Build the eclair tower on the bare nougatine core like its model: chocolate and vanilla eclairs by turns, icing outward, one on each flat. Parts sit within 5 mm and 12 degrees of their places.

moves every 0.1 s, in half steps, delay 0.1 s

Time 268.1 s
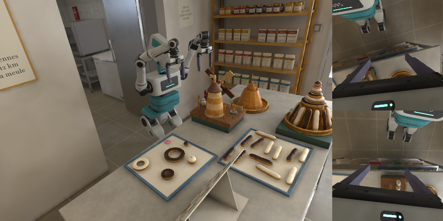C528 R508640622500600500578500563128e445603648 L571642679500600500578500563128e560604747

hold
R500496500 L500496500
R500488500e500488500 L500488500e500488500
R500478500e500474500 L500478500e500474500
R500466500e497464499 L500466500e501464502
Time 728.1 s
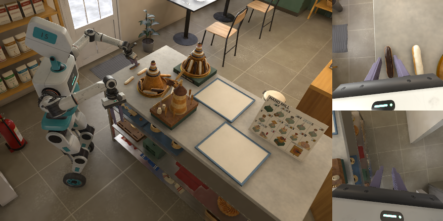C546 R443788500513597477412500452032e369741482 L449858737524593529577500436045e360780726

L503460496
L504460498
L502470499
L502484499
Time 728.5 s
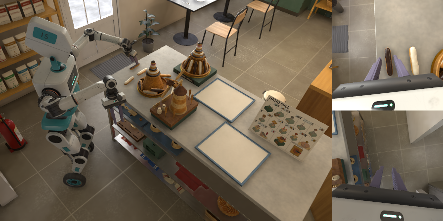C546 R443788499513597477412500452032e369741482 L450850736524593529577500436045e359779727

hold
L500500500
hold
hold
L508498489500514500489e502492499
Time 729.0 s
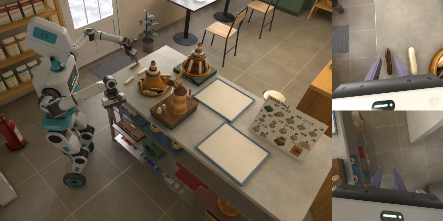C546 R443788500513597477412500452032e369741482 L450849736524593529577500436045e359779727

L517496476498530501500
L524494463498544501500
L527496457498552501500
L528496450497560499500
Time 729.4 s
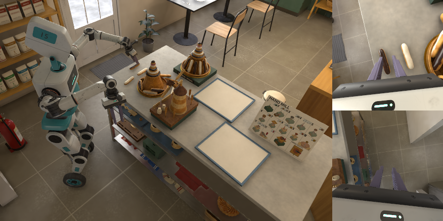C546 R443788499513597477412500452032e369741482 L454848729531593520554500416034e360778726

L529496447498564496500
L526496446497566495500
L522498446497566495500
L518496446498564492500
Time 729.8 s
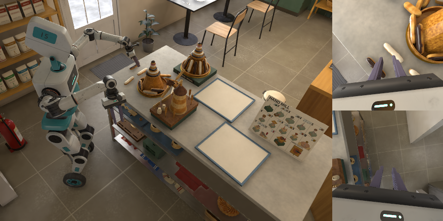C546 R443788499513597477412500452032e369741482 L460847717539592501508497400034e360779726

L512494444499564489500
L509490444498564487500
L508488440498564487500
L507486438497564486500e505500497
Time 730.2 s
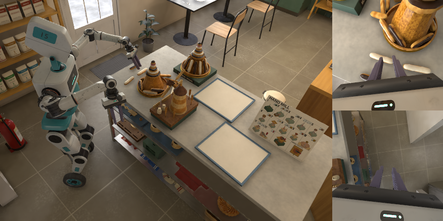C546 R443788500513597477412500452032e369741482 L462845705542589480461498408034e360780727

L504486437496562484500e512498496
L504484437495562485500
L502486438493562486500
L500490435491564487500
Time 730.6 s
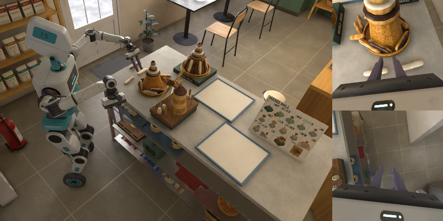C546 R443788500513597477412500452032e369740482 L463842691537583458424501435034e363781725

L499492436491562487500
L499498440490556489500
L500508446491548491500
L502520456493536495500
